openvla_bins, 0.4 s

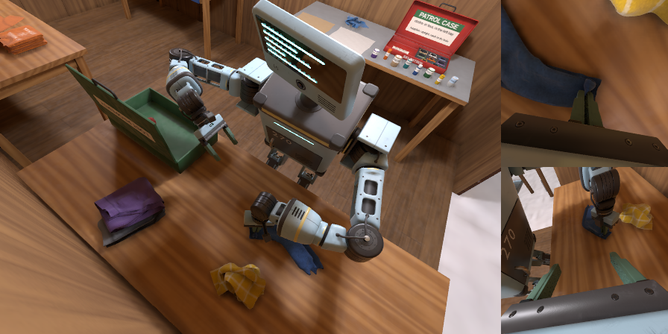R -92 -66 890, 56 76 32, -58 64 -50, 91. L 22 248 952, -10 58 81, -99 -5 -9, 4. Base. Camera 941, 11 -58 -81

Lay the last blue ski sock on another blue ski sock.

128 128 128 128 128 128 211 127 129 130 128 127 127 43 128 128 128
